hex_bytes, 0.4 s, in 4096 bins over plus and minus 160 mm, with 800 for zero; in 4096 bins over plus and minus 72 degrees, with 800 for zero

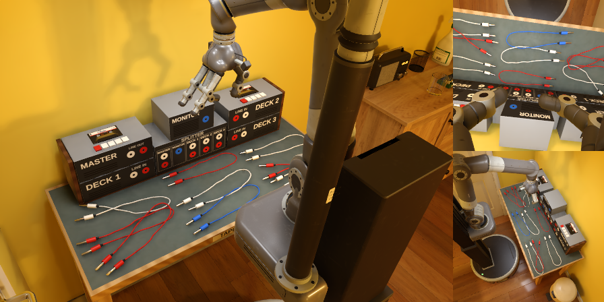R 17 621 1020, 2 100 -1, -79 1 -61, 43, tips 0 -43 169, 30 124 158, 0 24 160, -30 124 158. Camera 996, 3 63 78, 100 -4 0

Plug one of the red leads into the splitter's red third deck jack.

7FB66D8DE818830771D368008847C88008008008007E9802800800800
